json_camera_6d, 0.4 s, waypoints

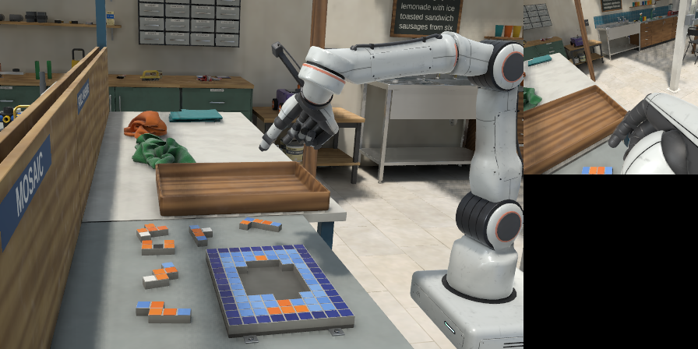R 39 -79 1305, -56 61 55, 58 -19 80, 47, tips 22 19 177, 22 112 178, 9 62 105, -14 57 93, -30 56 84. Base. Camera 549, 4 -96 -27
{"arm": {"position": [0.039, -0.079, 1.305], "rotation": [-0.591, -0.768, 0.247, 0.576, -0.187, 0.796], "gripper": 0.047, "thumb": [0.022, 0.019, 0.177], "index": [0.022, 0.112, 0.178], "middle": [0.009, 0.062, 0.105], "ring": [-0.014, 0.057, 0.093], "little": [-0.030, 0.056, 0.084]}, "base": [0.000, 0.000, 0.000]}

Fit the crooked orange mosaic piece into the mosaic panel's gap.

{"arm": {"position": [-0.027, 0.016, 1.186], "rotation": [-0.739, -0.663, 0.117, 0.351, -0.231, 0.907], "gripper": 0.049, "thumb": [0.021, 0.018, 0.177], "index": [0.021, 0.115, 0.178], "middle": [0.009, 0.062, 0.106], "ring": [-0.015, 0.057, 0.094], "little": [-0.030, 0.056, 0.084]}, "base": [0.000, 0.000, 0.000]}
